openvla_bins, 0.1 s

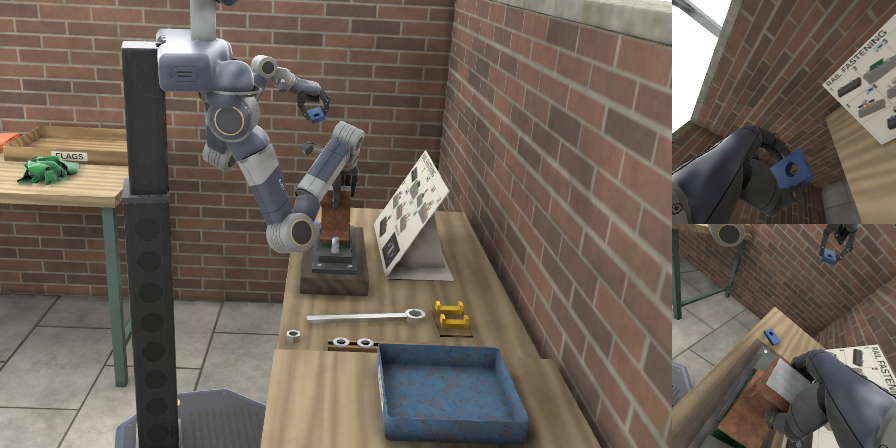R 2 -64 1916, -5 94 35, -2 -35 94, 39, tips 19 17 124, 20 75 125, 4 67 125, -12 73 122, -28 79 109. L -65 -362 2256, 23 75 62, -93 35 -8, 38, tips 16 -19 124, 24 -72 126, 6 -72 125, -10 -43 56, -22 -42 51. Base. Camera 820, 5 -93 -36

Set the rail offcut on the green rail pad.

128 129 129 128 124 127 62 128 128 128 128 128 128 128 128 128 128 128 128 128 128 128 128 128 128 128 128 128 62 128 128 128 128 128 128 128 128 128 128 128 128 128 128 128 128 128 128
